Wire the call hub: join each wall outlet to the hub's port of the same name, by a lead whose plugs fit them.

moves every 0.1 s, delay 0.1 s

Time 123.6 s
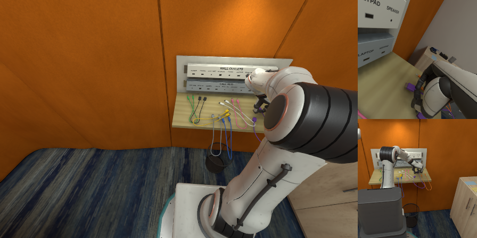C548 R627629381508599510600492495000t525555654i527576656m509562599r486558588l469556580e550534280

R490485532508506500500
R487490536
R487495532501501500500
R490498523
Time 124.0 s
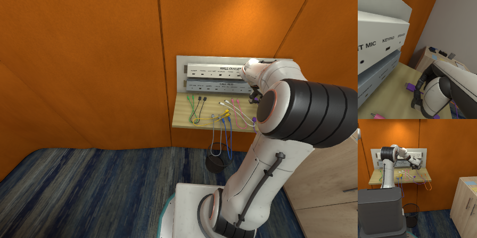C548 R623623395509598518599493487000t525555654i527576656m509562598r486558587l470556579e551536287

R494499511
hold
Rm500500499
R500499499m500500498r500501499l500501499
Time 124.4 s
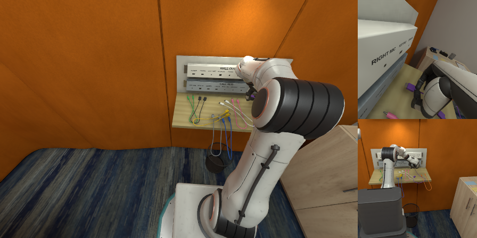C548 R621623400510598518599493486000t525555654i527576656m509562598r486558587l470556579e551538292

R500499501m500500497r500501497l500501498
R501499508501501500500m500501496r500501497l500501497
R501500515502502500500r500501497
R501500518502502500500m500500498l501501498
